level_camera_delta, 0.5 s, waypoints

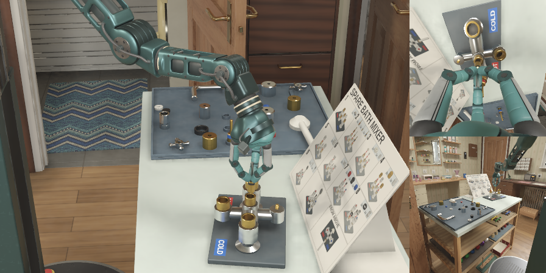R 99 800 1270, 0 100 0, -69 0 72, 1, tips 0 -9 152, 7 4 152, -8 5 152. Base. Camera 956, 0 48 88, 100 1 0

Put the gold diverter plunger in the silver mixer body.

R499508500501500500499t500507497i490495494m509495495 B500500500
